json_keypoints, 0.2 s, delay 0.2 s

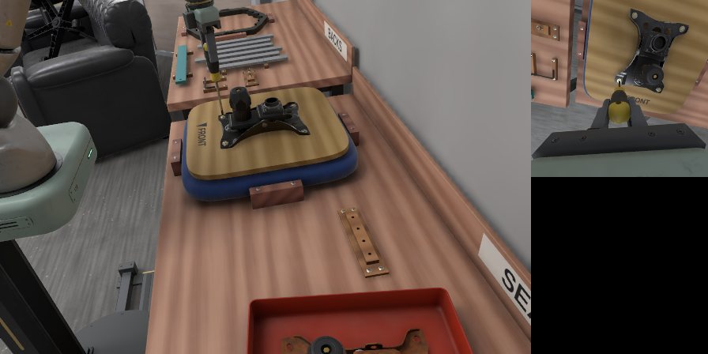R 450 309 260, 0 0 -100, 31 -95 0, 31. Base. Camera 492 -770 624, 4 81 -58, 99 -13 -11
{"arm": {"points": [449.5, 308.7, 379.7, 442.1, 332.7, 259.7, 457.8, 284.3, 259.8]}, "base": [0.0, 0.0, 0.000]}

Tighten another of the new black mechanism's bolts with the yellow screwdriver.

{"arm": {"points": [448.9, 308.0, 372.4, 435.7, 323.5, 252.4, 463.3, 292.5, 252.5]}, "base": [0.0, -0.2, 0.000]}
